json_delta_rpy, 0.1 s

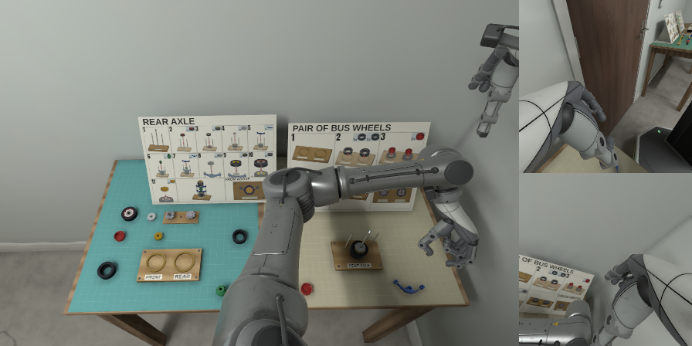R 606 46 553, 0 0 -100, 100 0 0, 104, tips 9 -10 133, 25 112 135, 7 113 135, -11 113 131. L 500 -47 198, -49 11 -86, 18 98 2, 16, tips 16 -28 122, 17 -74 123, 7 -47 80, -11 -44 72. Base. Camera 80 224 908, 55 25 -80, 40 -92 -1

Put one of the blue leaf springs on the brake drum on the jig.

{"right": {"position": {"x": -0.1, "y": -0.4, "z": 0.1}}, "left": {"position": {"x": -3.3, "y": -9.6, "z": -6.7}, "rotation": {"roll": -0.2, "pitch": -0.9, "yaw": -6.9}}}
